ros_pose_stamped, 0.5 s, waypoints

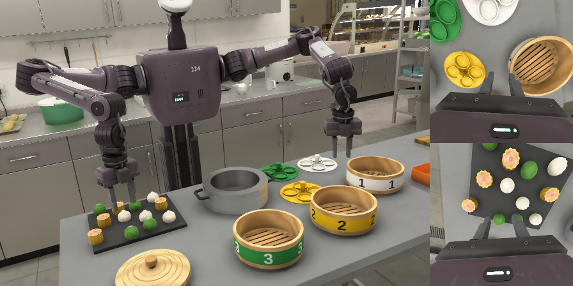R 418 -322 109, -1 0 -100, -34 94 0, 48. L 495 402 121, -1 0 -100, 47 88 0, 33. Base. Camera 1375 -390 584, -88 34 -33, 38 92 -8
right_pose: {position: {x: 0.4182, y: -0.3219, z: 0.1085}, orientation: {x: 0.174, y: -0.985, z: -0.002, w: 0.003}}
right_gripper: {position: 0.0482}
left_pose: {position: {x: 0.4952, y: 0.4024, z: 0.1206}, orientation: {x: -0.241, y: -0.971, z: 0.002, w: 0.003}}
left_gripper: {position: 0.0332}
base: {forward: 0.0000, left: 0.0000, turn_left: 0.000}

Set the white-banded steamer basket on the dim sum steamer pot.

right_pose: {position: {x: 0.4179, y: -0.3217, z: 0.1080}, orientation: {x: 0.173, y: -0.985, z: -0.001, w: 0.002}}
left_pose: {position: {x: 0.4974, y: 0.4221, z: 0.0979}, orientation: {x: -0.262, y: -0.965, z: 0.002, w: 0.000}}
